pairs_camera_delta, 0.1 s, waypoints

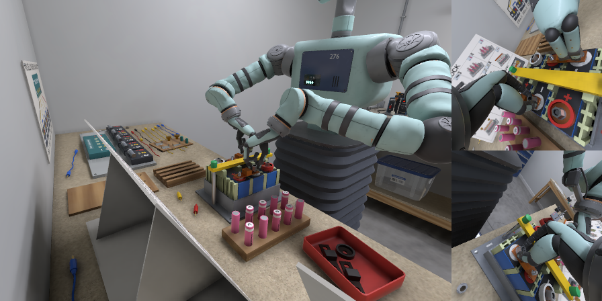R 64 3 745, -2 93 36, 78 24 -58, 1, tips 12 29 104, 13 49 105, 5 37 58. L 81 44 636, -2 94 34, 99 -1 10, 2, tips 13 -29 104, 13 -50 105, 6 -37 61. Base. Camera 378, 2 -94 -34

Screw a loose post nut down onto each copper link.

R: position x=+0 y=+0 z=+0 rotation rx=-1.0 ry=+14.7 rz=+5.3 grip=-1 thumb thumb_x=+2 thumb_y=+14 thumb_z=-5 index index_x=+3 index_y=-15 index_z=-6 middle middle_x=+0 middle_y=+0 middle_z=-1 | L: position x=+0 y=+0 z=+0 rotation rx=+0.1 ry=+9.9 rz=+3.5 grip=-2 thumb thumb_x=+1 thumb_y=-14 thumb_z=-5 index index_x=+2 index_y=+14 index_z=-6 middle middle_x=+0 middle_y=+0 middle_z=-1 | base forward=+0 left=+0 turn_left=+0.0
